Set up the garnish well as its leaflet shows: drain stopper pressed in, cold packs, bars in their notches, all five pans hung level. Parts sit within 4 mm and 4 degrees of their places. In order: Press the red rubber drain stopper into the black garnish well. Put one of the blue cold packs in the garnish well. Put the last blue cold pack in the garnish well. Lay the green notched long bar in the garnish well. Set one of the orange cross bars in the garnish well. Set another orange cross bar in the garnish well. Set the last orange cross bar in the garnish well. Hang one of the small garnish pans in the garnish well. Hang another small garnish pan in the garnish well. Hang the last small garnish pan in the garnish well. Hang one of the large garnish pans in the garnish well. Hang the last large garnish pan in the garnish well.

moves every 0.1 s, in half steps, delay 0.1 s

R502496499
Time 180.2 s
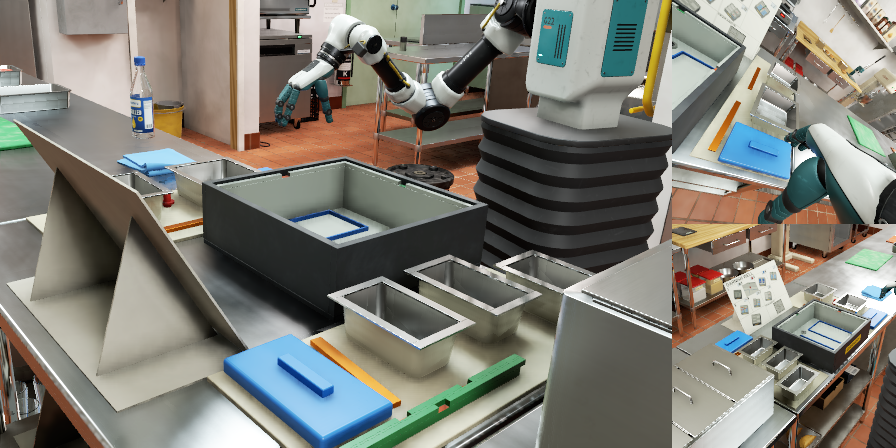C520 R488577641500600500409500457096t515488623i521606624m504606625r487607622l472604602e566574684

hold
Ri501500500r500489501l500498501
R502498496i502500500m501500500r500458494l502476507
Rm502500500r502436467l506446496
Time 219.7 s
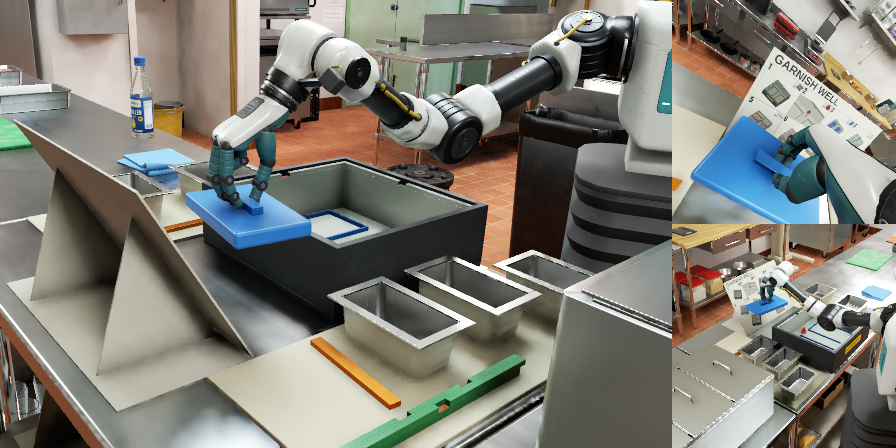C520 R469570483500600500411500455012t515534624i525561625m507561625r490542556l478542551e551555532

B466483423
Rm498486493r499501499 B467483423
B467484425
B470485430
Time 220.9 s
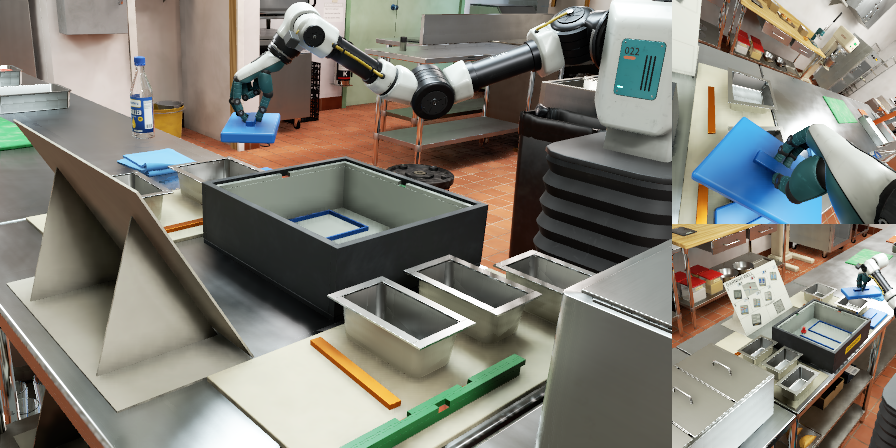C520 R459569610500600499400500500012t515534624i524561625m506561625r489543556l478542551e556554621

hold
hold
hold
hold
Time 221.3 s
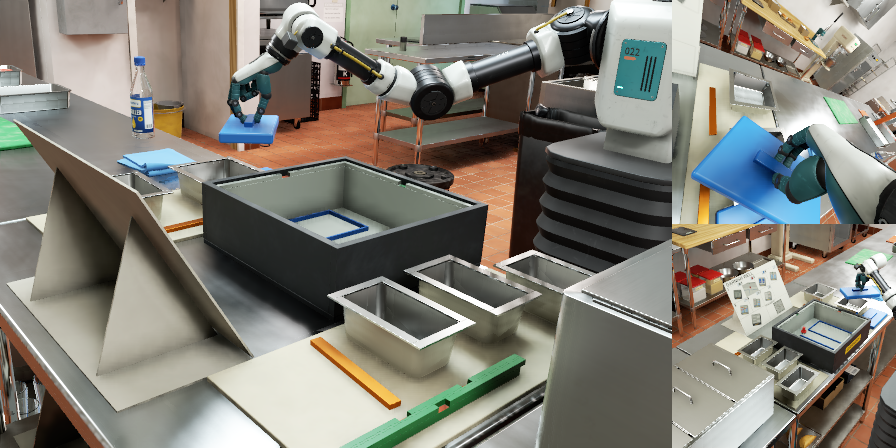C520 R459570609500600499400500500012t515534624i524561625m506561625r489543556l478542551e556554621

hold
hold
hold
hold
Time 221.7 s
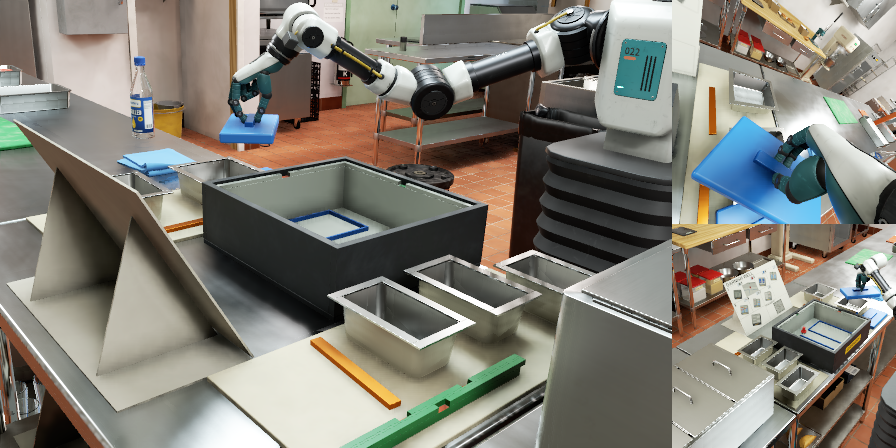C520 R459570609500600499400500500012t515534624i524561625m506561625r489543556l478542551e556554621

R517492482500502500500
R530492463499506498500
R543492438498510497500
R551492425498514497500
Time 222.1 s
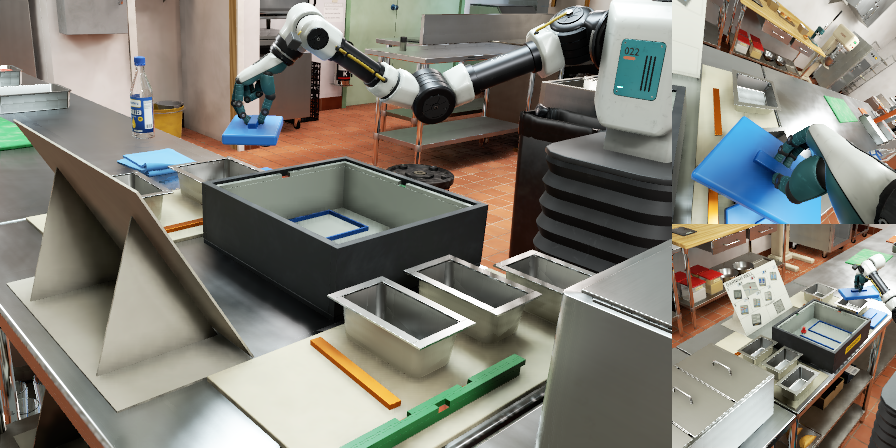C520 R462570605501600499400501503012t515534624i524561625m506561625r489543556l478542551e557556619

R557492419498518497500
R557492419497524495500
R555492420497530495500
R553492421495534496500
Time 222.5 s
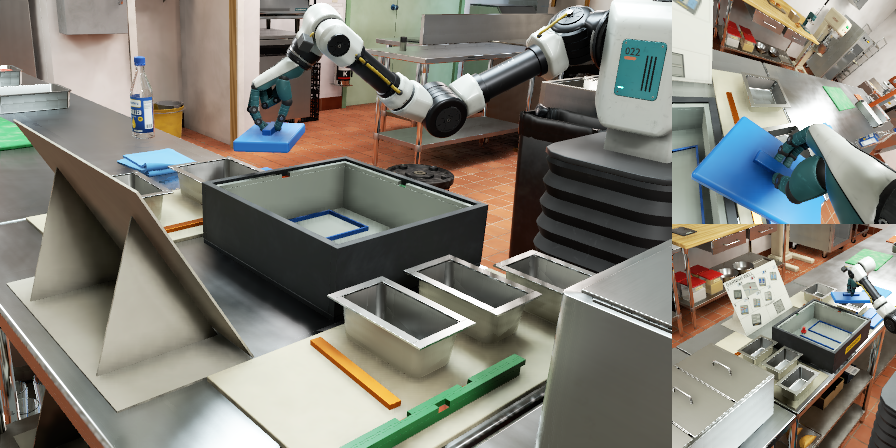C520 R472569589503600496402504517012t515534624i524561625m506561625r489543556l478542551e560561609

R555492420496536498500
R555492420496538498500
R557492419497540495500
R554496423497540495500
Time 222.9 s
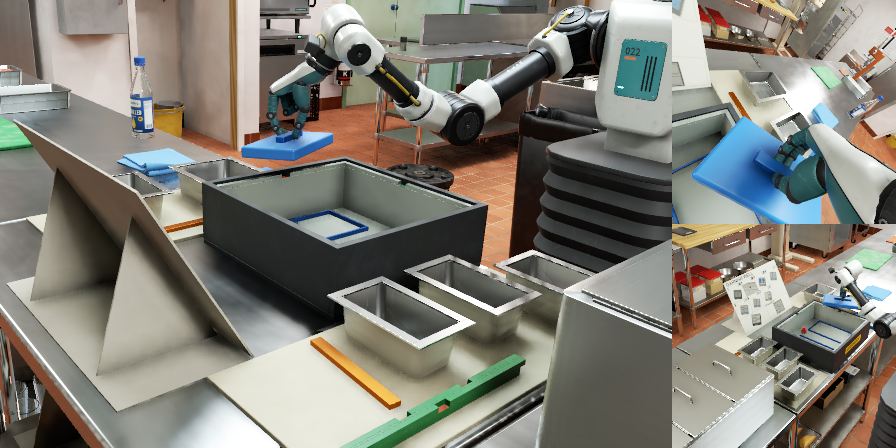C520 R483569573503600493409506541012t515534624i524561625m506561625r489543556l478542551e566563593

R550508431496538498500t504528488i497485494
R544528440497536499500
R529556461499532498500
R517578479499530498500
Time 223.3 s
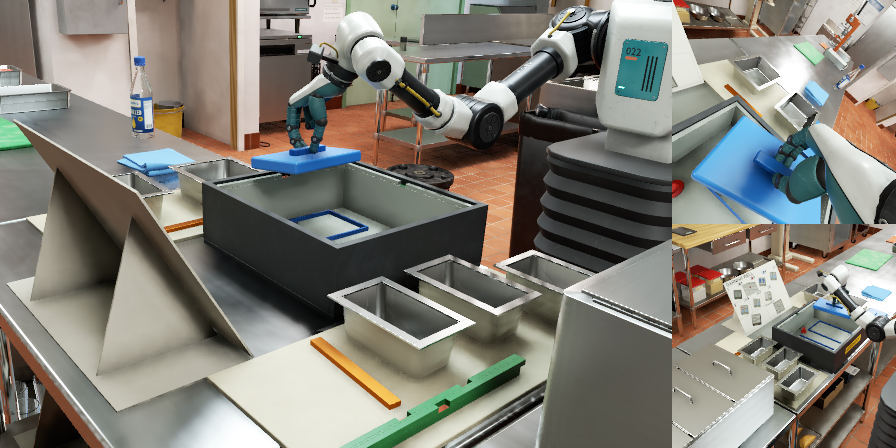C520 R491574559502599489423509563012t515534624i524561625m506561625r489543556l478542551e572562581

R507594496499524498500
R504594499498520501500
R503576501500514500500
R504554499500510500500
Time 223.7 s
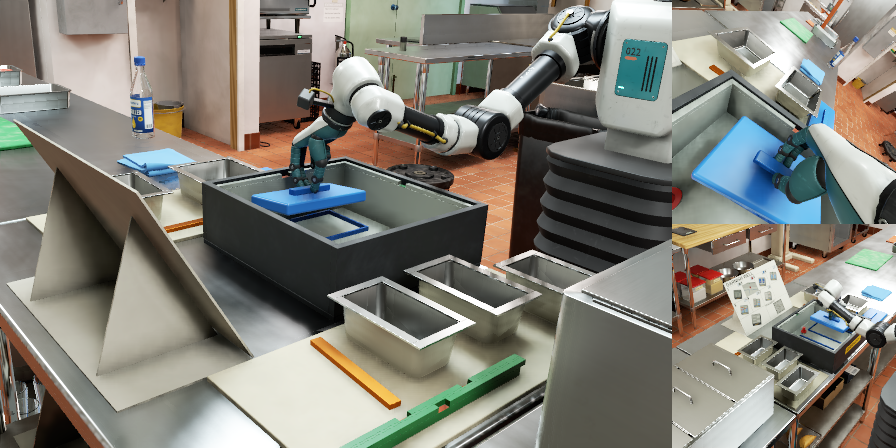C520 R492593558501599489435509575012t515534624i524561625m506561625r489543556l478542551e576566580

R504524499
hold
hold
hold
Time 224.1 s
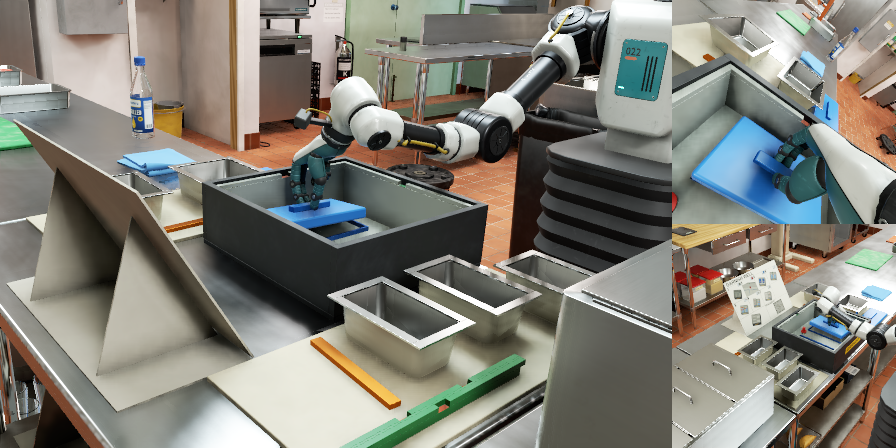C520 R492599557501599489437510577012t515534624i524561625m506561625r489543556l478542551e578568580

hold
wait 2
R503494501
R503498501499500503500
R501504502498500504500
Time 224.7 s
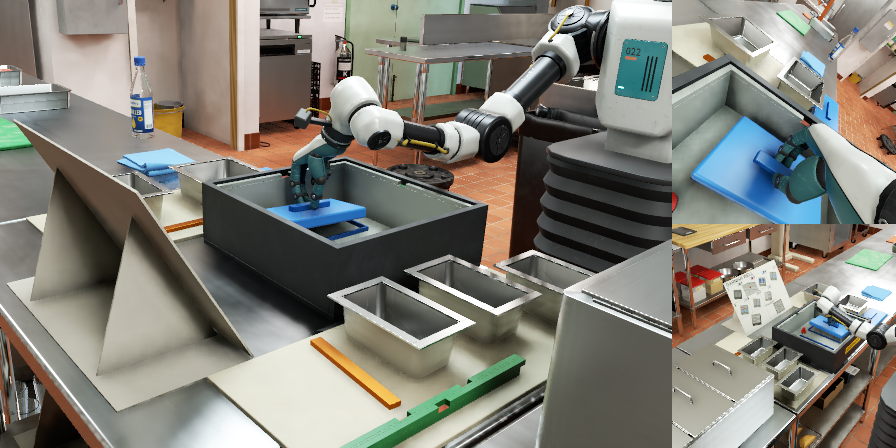C520 R492599558501599489437510577012t515534624i524561625m506561625r489543556l478542551e578568580

R503506501
R503506501
R503504501
R504502502
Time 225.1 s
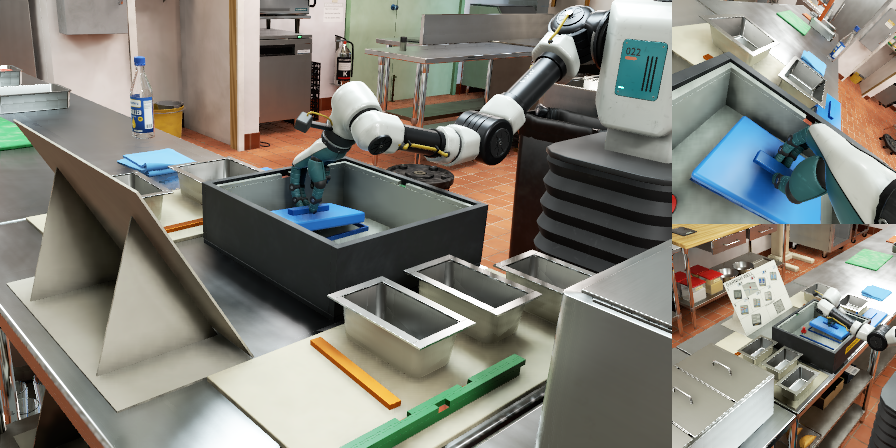C520 R492601558500599488437509577012t515534624i524561625m506561625r489543556l478542551e578569581

R503498508
R502494511
R502492511
R502494511
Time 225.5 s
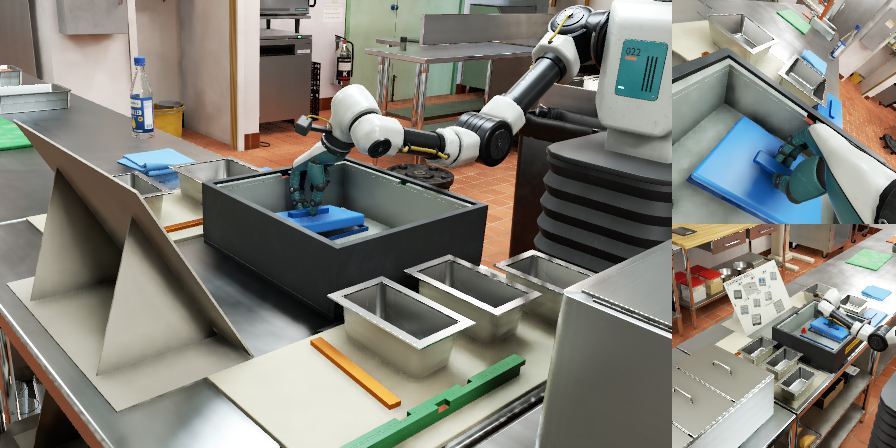C520 R492603559500599488437509577012t515534624i524561625m506561625r489543556l478542551e578570582

R503494508503500501500
R503496505
R504498499507500500500
R503502498510500501500
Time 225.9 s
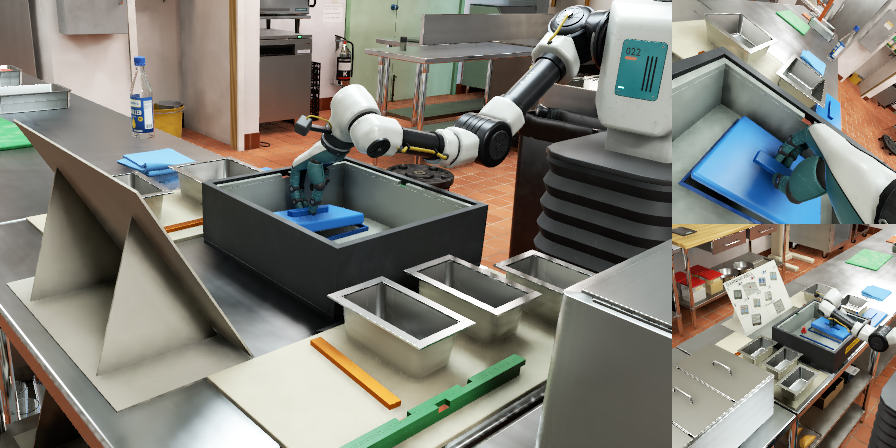C520 R492603560500599489437509577012t515534624i524561625m506561625r489543556l478542551e578571583

R504504495513500501500
R504504495511500502500
R504504495511500502500
R504502492508500502500
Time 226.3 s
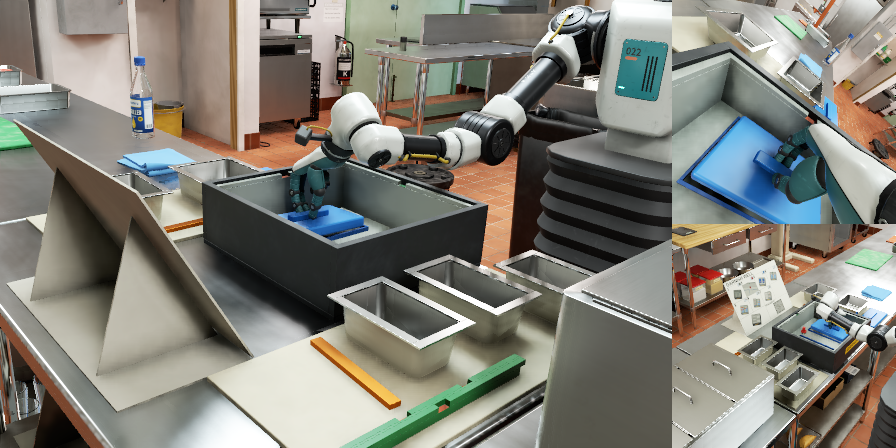C520 R492605559499600496437503577012t515534624i524561625m506561625r489543556l478542551e579569580

R503500493506500501500
R504498495
R503494498
hold
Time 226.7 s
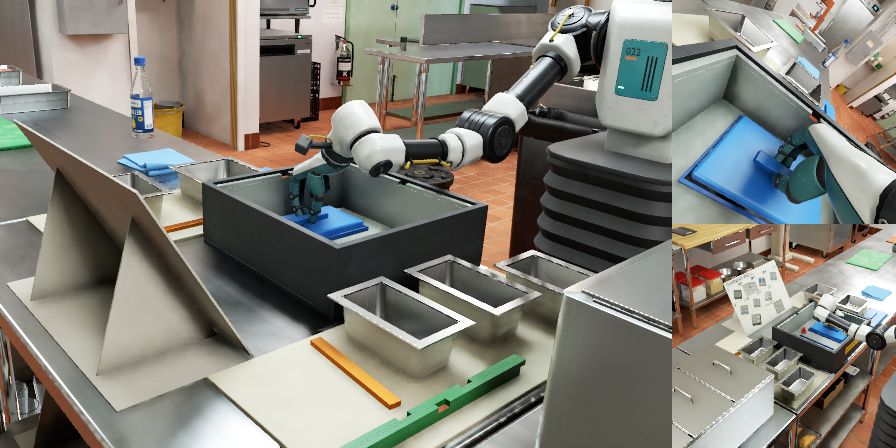C520 R492606559499600500437499577012t515534624i524561625m506561625r489543556l478542551e579568579

hold
hold
Rt503529487i497484493
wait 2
R503496501t502520493i498490496m499491496
R503494501t500505499i499498499m500498499
Rt500498500i500502500m500501500
R504490499t500497500i500503500m500503500
R504476499t500493500i500506500m500506500r500500501l500500501
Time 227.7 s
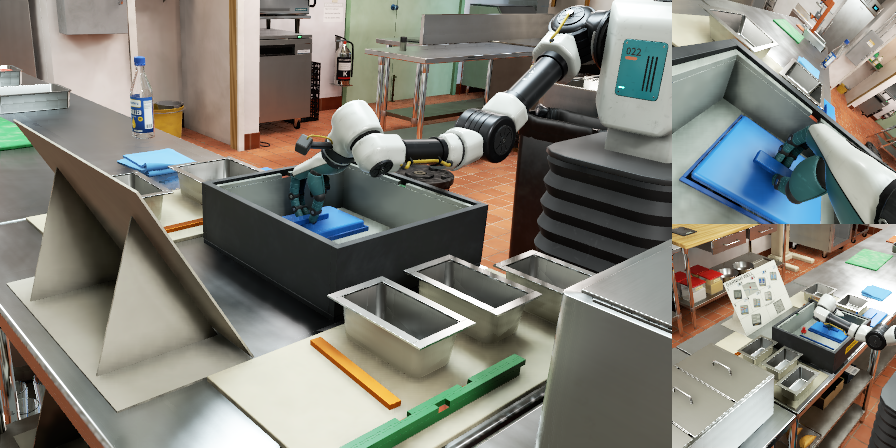C520 R492606558499600500437499577015t515532624i524562625m506562625r489543556l478542551e579568579

R504464499t500490500i500509500m500510500r500499504l500499504
R503470501t500492500i500506500m500507500r501497505l500499503
Rt500496500m500503500r500498506l501498505
Rr500499503l501499502
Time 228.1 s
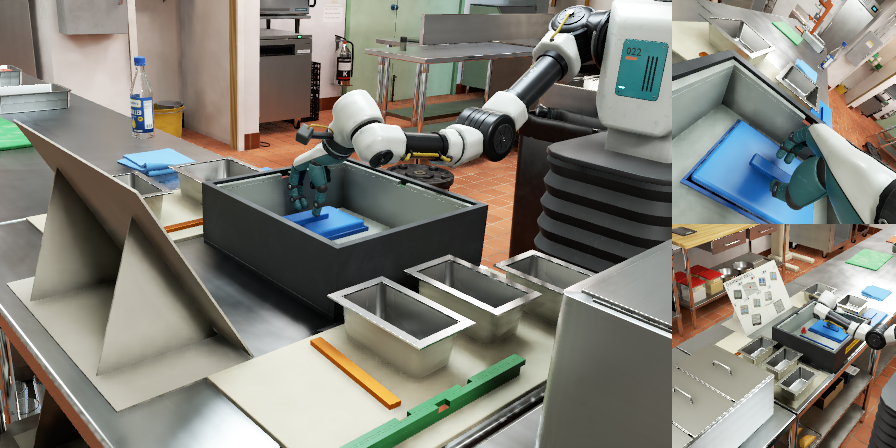C520 R492601558499600500437499577032t515523624i524570625m506571625r490541559l478541553e578567578

Rr500500502
Rr500500502l501499503
hold
Rr500500502
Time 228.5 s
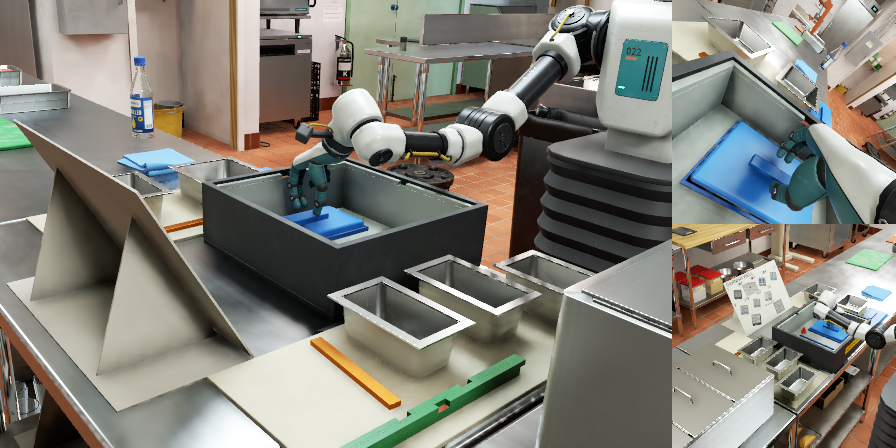C520 R492601558499600500437499577033t515522624i524570625m506571625r490540563l479539557e578567578

R503482501r500500502l500500502
R503456501r500500502
R502424506501498502500
R500398514500492500500
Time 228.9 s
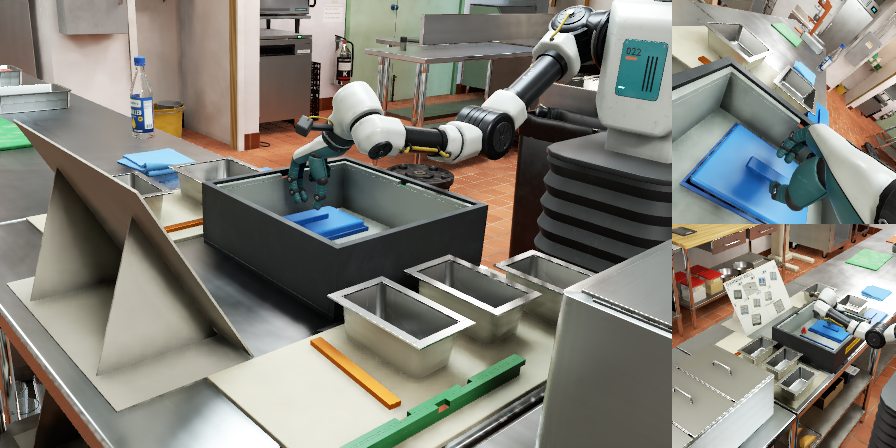C520 R492596559499600500436499577033t515522624i524570625m506571625r490540566l479539560e578566578

R496398529500482500500
R489412545500472500500
R486444558500464500500
R483472564500460500500
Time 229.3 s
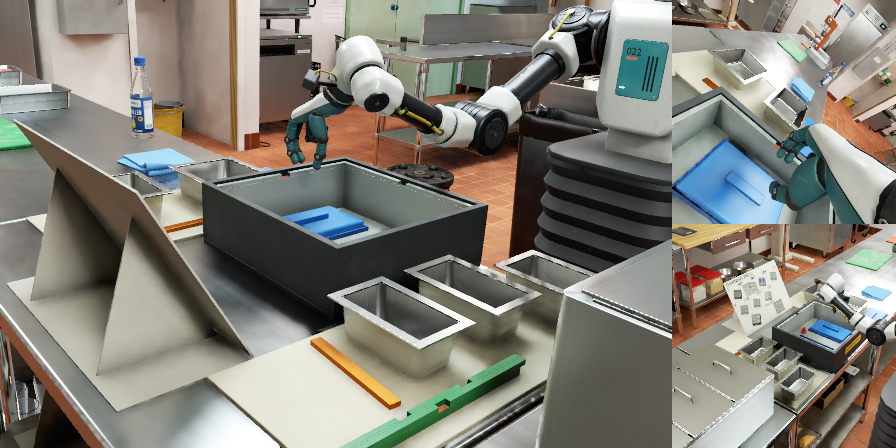C520 R490578565498600500426499567033t515522624i524570625m506571625r490540566l479539560e575564580

R482494567500458500500
R484506566502458499500
R483508564501460502500
R484510563500460500500
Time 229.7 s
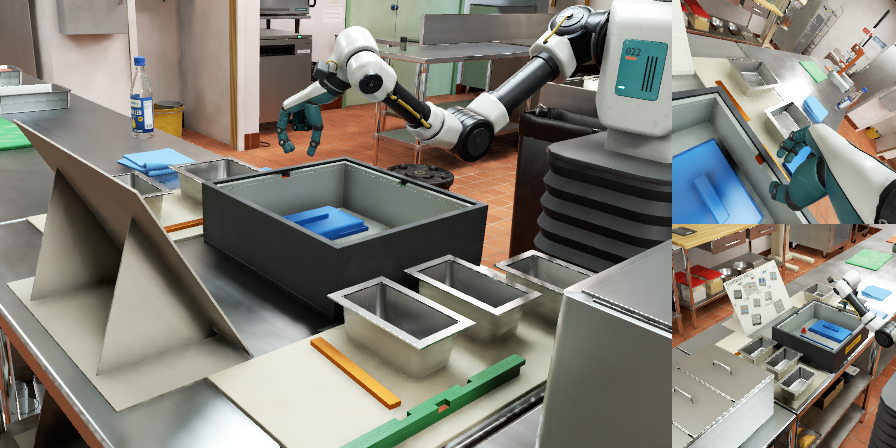C520 R486578579499600500410499543033t515522624i524570625m506571625r490540566l479539560e572571594

R483510564500460500500
R483510564500460500500
R483510564500460500500
R484508563498460501500
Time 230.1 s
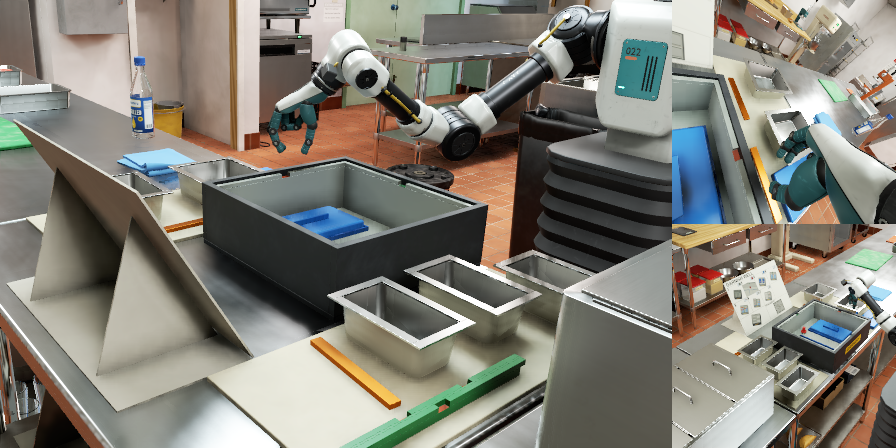C520 R482581591499600500401499517033t515522624i524570625m506571625r490540566l479539560e569575613

R483508564498458501500
R483510564500458500500
R483510564500460500500
R483510564500460500500
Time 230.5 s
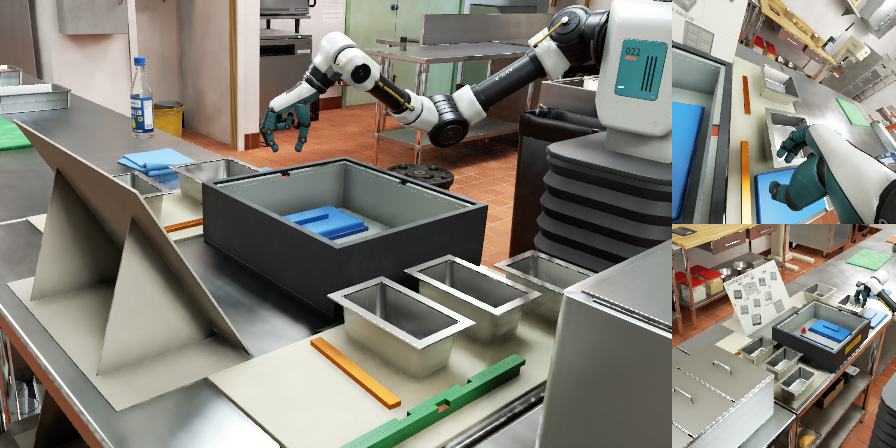C520 R478584604499600500401499488033t515522624i524570625m506571625r490540566l479539560e568573634

R483508564498460501500
R484508566498460501500
R484510566498460501500
R483510564498460501500
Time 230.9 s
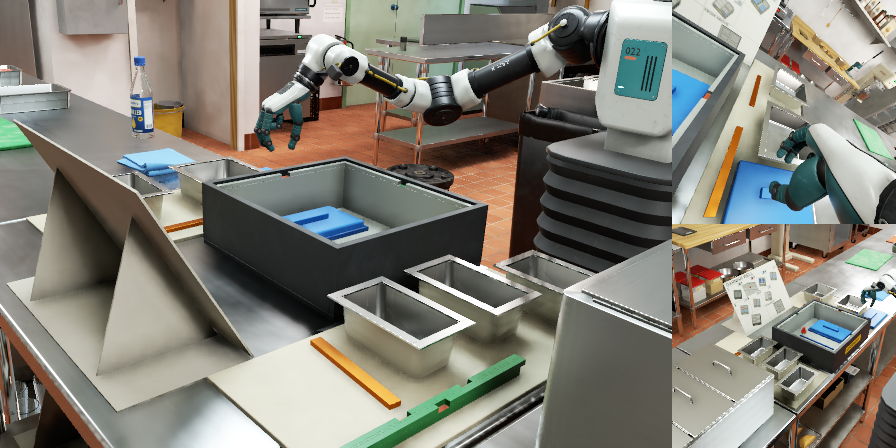C520 R474586617499600500408499461033t515522624i524570625m506571625r490540566l479539560e568564653

R484520559498462501500
R487540552501466502500
R491556537501476502500
R496556519500486500500
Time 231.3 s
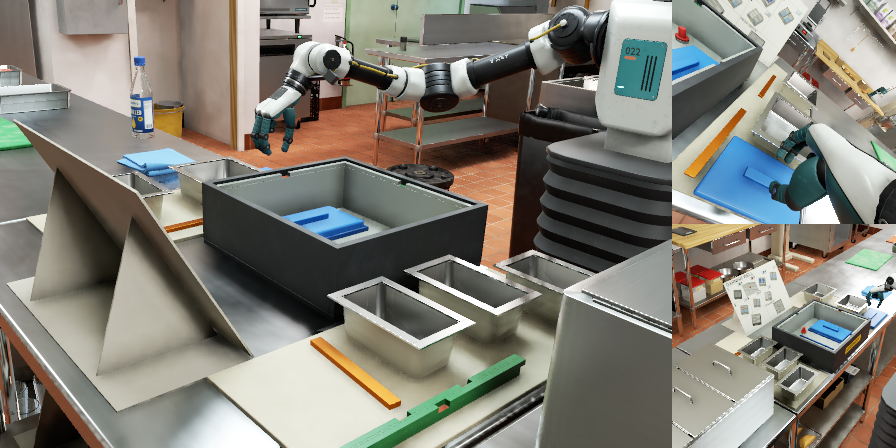C520 R470593629499600500421499439033t515522624i524570625m506571625r490540566l479539560e567558659

R501540504
R503518501
hold
hold
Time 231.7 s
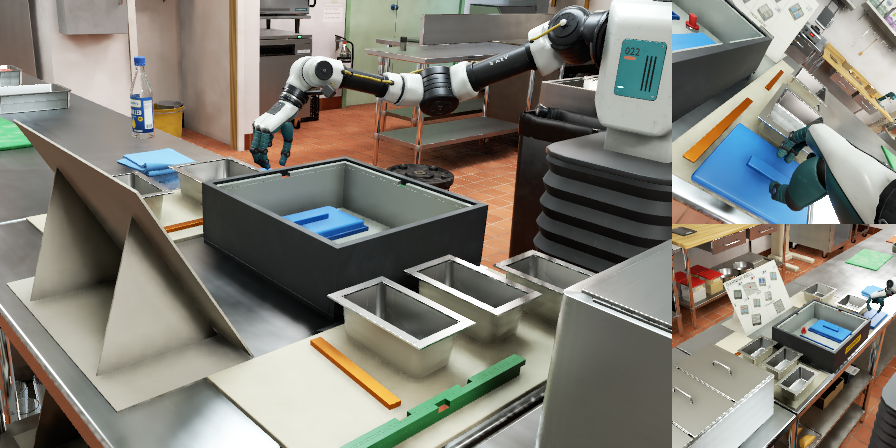C520 R470600631499600499423499436033t515522624i524570625m506571625r490540566l479539560e567559657

R504496499
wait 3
R503512498
R502526496502500499500
R502534496
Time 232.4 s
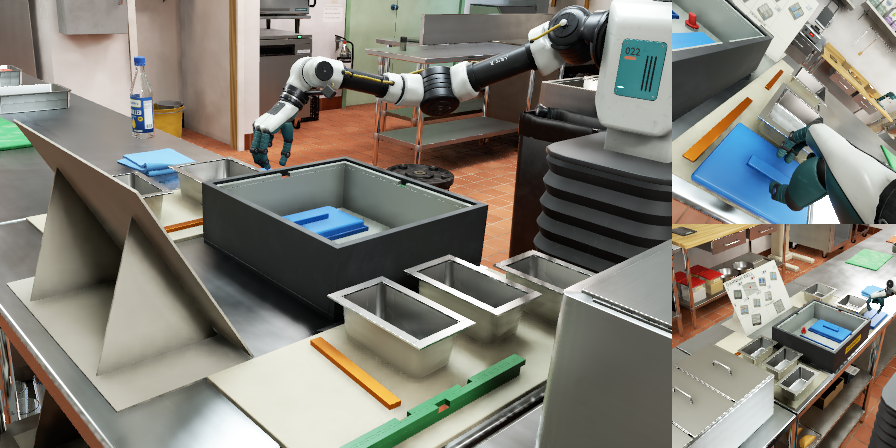C520 R470601631499600499423499436033t515522624i524570625m506571625r490540566l479539560e567560657

R502528496
R503516498
R504504499
hold
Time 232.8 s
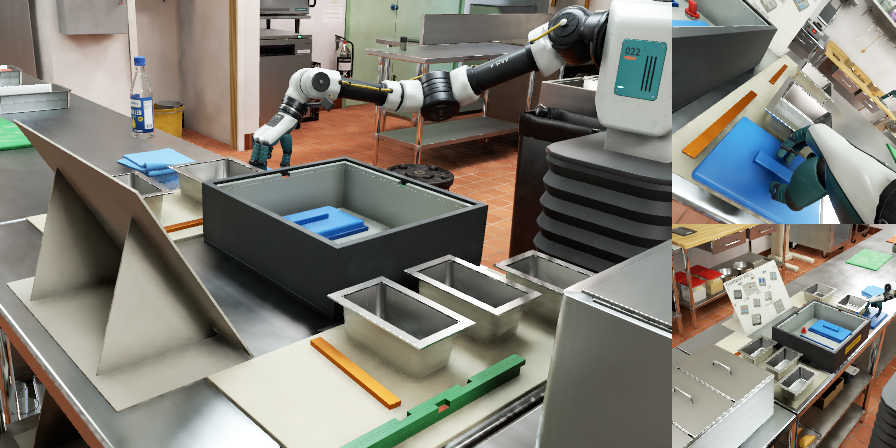C520 R470607630500600500423500436033t515522624i524570625m506570625r490540566l479539560e567562654

hold
Rm500501500
Rt500512500i500490500m500489500
hold
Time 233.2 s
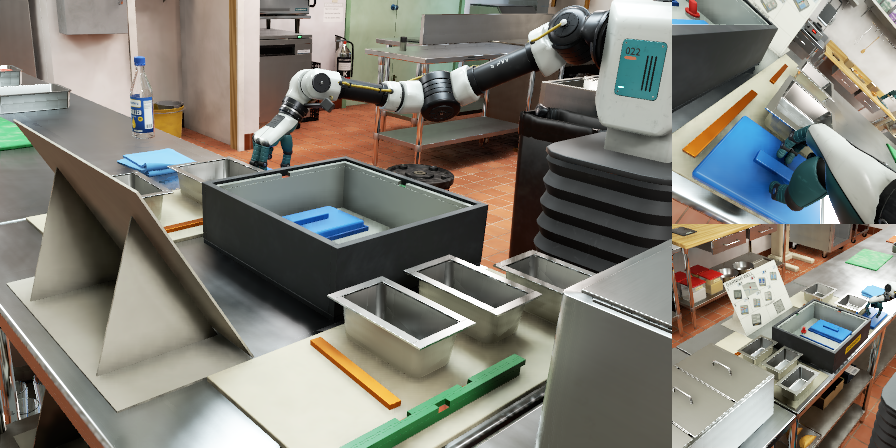C520 R470607630500600500423500436033t515522624i524570625m506570625r490540566l479539560e567562654

Rt500512500i499489500m500489500
Rt501509497i499497499m500496498r500500499l500500499
Rt503524490i498490496m499490494r500500497l501500498
R504498499t505538480i497483492m499483490l501500497
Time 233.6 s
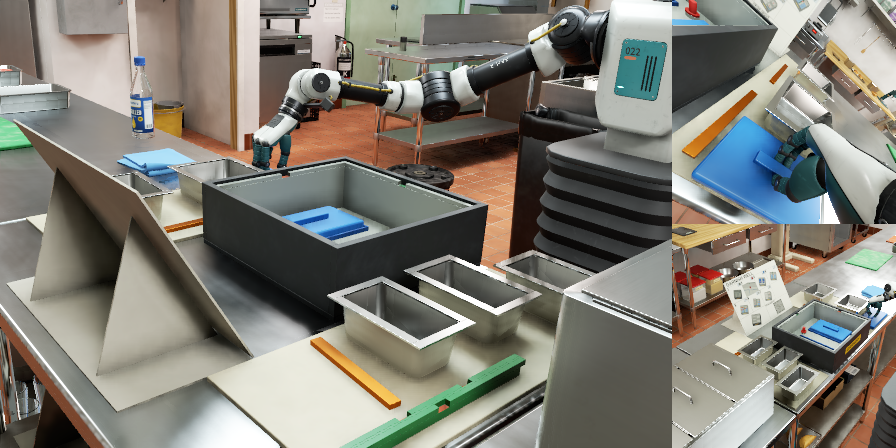C520 R470607630500600500423500436014t515532624i524562625m507562625r490540566l478539559e567562654

Rt505538479i497482492m499482490r500500497
R503498498i497481492m498481490r500500497l501500497
R503498498t505539478i497479491m497479489r500500497
Rr500500497l501501498
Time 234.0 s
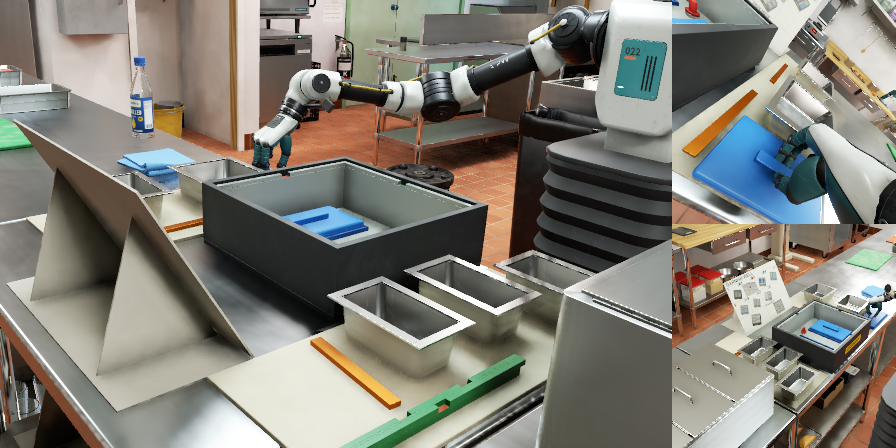C520 R470608630500600500423500436012t514534623i524561625m504561624r490540562l479539556e567562654

R503500501r500500497l500500498
hold
Rt504538480i494482492m499481491r500501497l500500498
Rt504536482i494482493m499482492l500501498
hold
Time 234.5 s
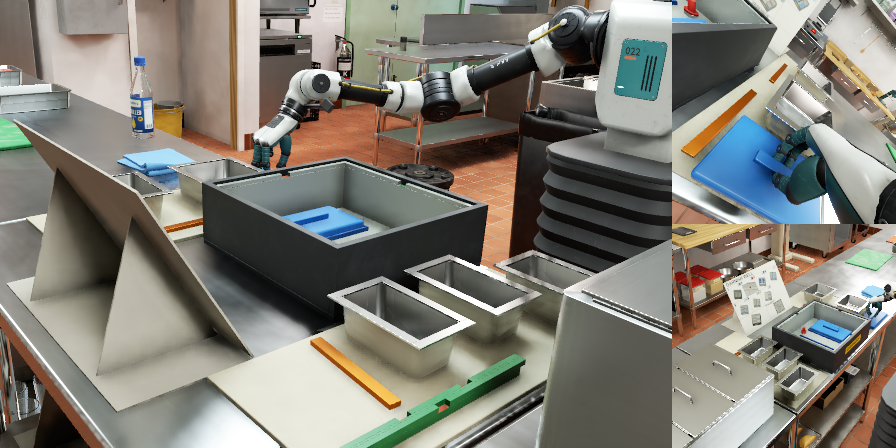C520 R469608630500600500423500436011t515534623i527560624m505561624r490540558l479539553e567562654

Rt505535483i495483493r500501499l500501499
Rt504534483m502483491l500501499
R503500498t504533484r499502499
Rt504532485i497483493m500484492l500501499
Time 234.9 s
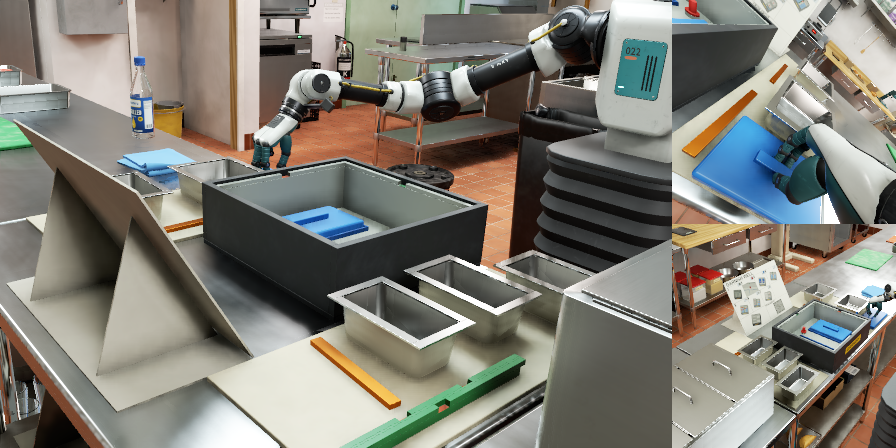C520 R470608630500600500423500436012t515534623i524561625m505561625r490541557l478540551e567562654

Rt503532485
R503494498
R503482501
R503464501
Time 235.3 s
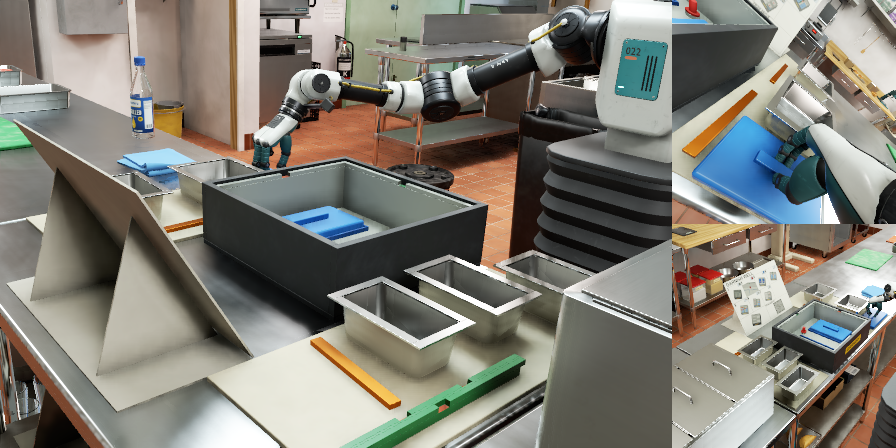C520 R470608630500600500423500436012t515534624i524561625m506561625r490543556l478541551e567562654

R503432501
R506408498
R506388498
R504384499
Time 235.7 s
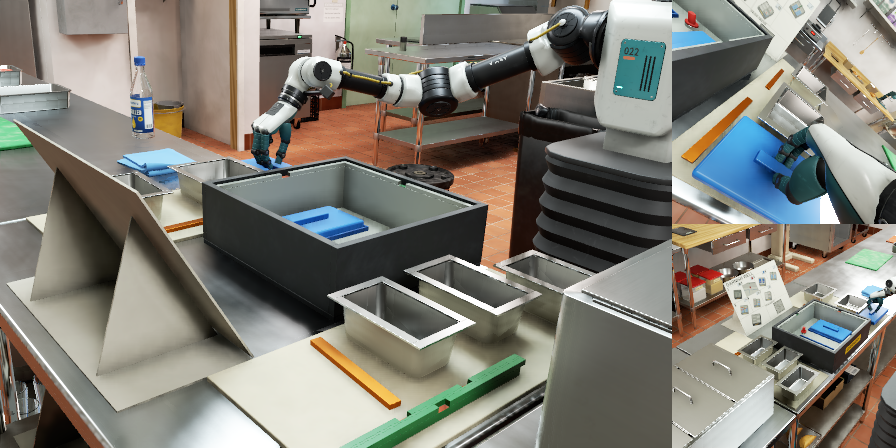C520 R469598630500600500423500436012t515534624i524561625m506561625r490543556l478541551e566559657

R503388501
R504400499
R506418501
R506440501
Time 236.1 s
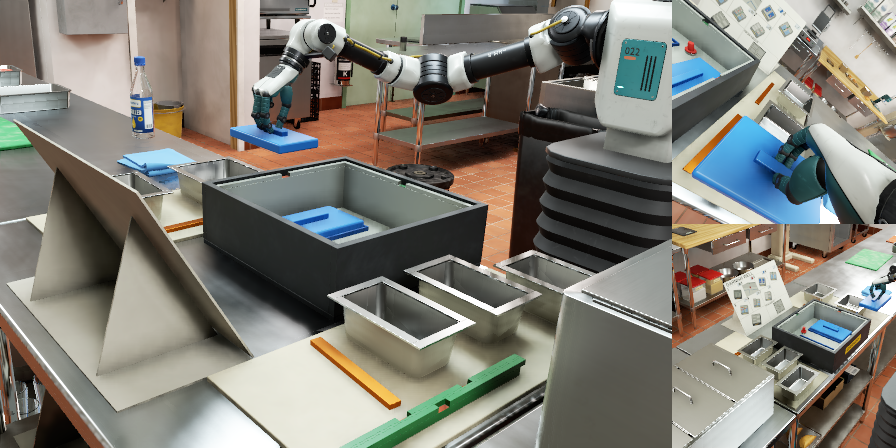C520 R469577630500600500423500436012t515534624i524561625m506561625r490543556l478541551e563552657

R504466499
R504482499
hold
hold
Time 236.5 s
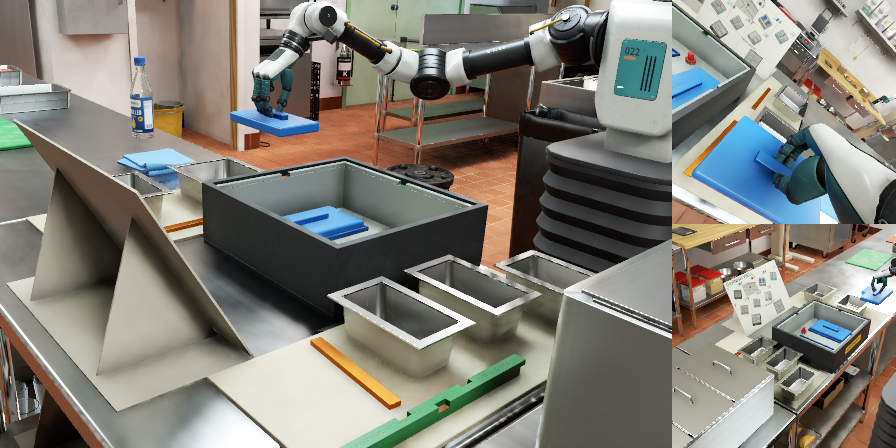C520 R470570630500600500423500436012t515534624i524561625m506561625r490543556l478541551e562549656

hold
hold
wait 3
B498500506
B496499517
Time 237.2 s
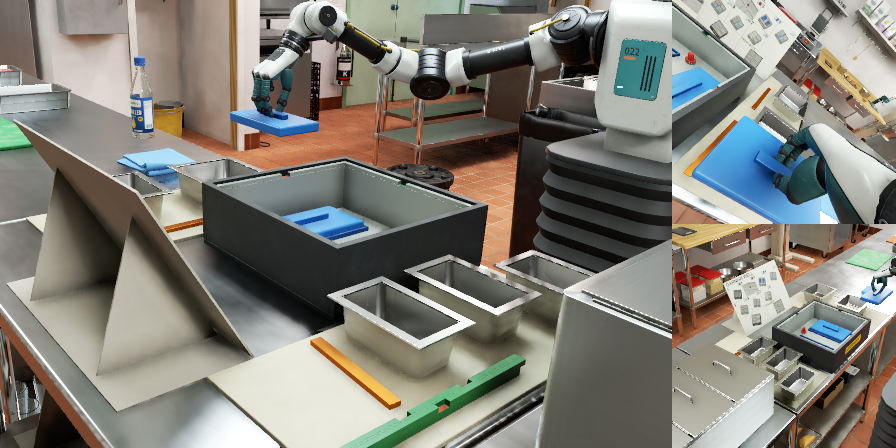C520 R469570630500600500423500436012t515534624i524561625m506561625r490543556l478541551e562549656

B493498530
B490498542
B487497552
Rt502532485 B486496560
